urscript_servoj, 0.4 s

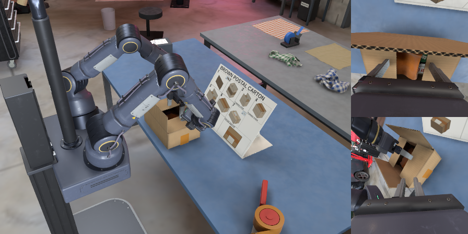R joints 6 38 -9 105 46 54 -82, 454 -122 184, 2 77 -64, 57 -53 -62, 22. L joints -44 65 -45 87 29 50 -3, 505 60 114, -4 0 -100, -1 -100 0, 110. Torso joints 590. Base. Camera -162 -1078 1083, 40 68 -61, 86 -50 1
servoj([0.1116, 0.6678, -0.1572, 1.8280, 0.7969, 0.9418, -1.4253]) # right
rq_move(205) # right
servoj([-0.7728, 1.1401, -0.7894, 1.5153, 0.5089, 0.8741, -0.0611]) # left
rq_move(1) # left
set_torso([0.590])
set_base([0.000, 0.000, 0.0000])

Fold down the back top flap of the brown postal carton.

servoj([0.2072, 0.6137, -0.0904, 1.8885, 0.7876, 0.9588, -1.7188]) # right
rq_move(189) # right
servoj([-0.7706, 1.1420, -0.7875, 1.5138, 0.5101, 0.8743, -0.0620]) # left
